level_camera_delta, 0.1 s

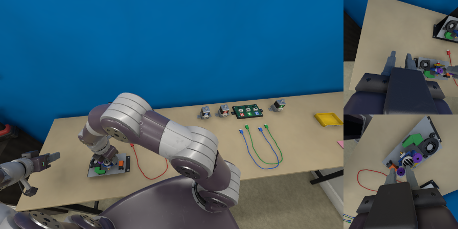R -277 675 259, 0 100 -1, -90 1 44, 29. L -513 618 249, -4 78 63, 99 -4 12, 29. Base. Camera 769, 0 79 61, 100 0 0

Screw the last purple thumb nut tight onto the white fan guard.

R500500500500445500500 L500500500500500500500 B500500500
